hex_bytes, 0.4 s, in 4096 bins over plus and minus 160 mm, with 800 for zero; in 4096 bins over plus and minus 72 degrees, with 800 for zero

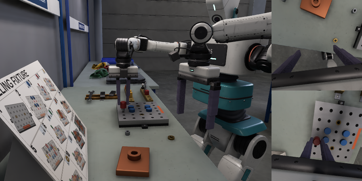R -54 292 934, 0 100 0, 99 0 13, 28. L 190 244 631, 0 100 0, -43 0 90, 128. Base. Camera 372, 0 25 97, 100 -2 0

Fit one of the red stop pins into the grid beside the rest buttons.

7F67FE81F800800800FFF800800800800800800000800800800
